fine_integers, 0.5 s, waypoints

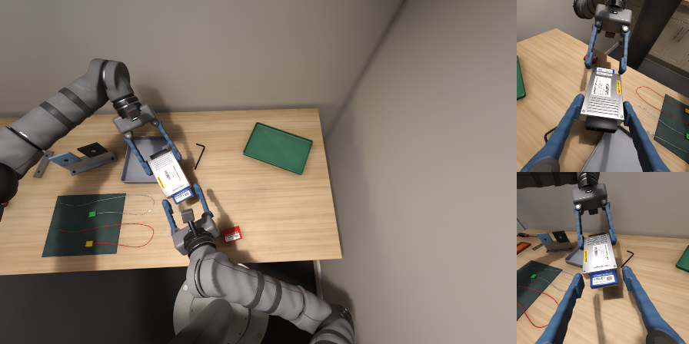R 430 67 912, 71 54 -46, 61 -80 0, 77. L 525 146 920, -60 -46 -65, -61 79 0, 74. Camera 294 -156 1550, 35 3 -94, 12 -99 1
42972,6658,91187,-23004,-7735,-14035,7750,52476,14562,91965,7370,-21825,3442,7430

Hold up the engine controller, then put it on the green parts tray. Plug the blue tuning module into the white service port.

38845,3407,91384,-23492,-6518,-14774,7750,54572,10366,91741,8814,-21127,4369,6000
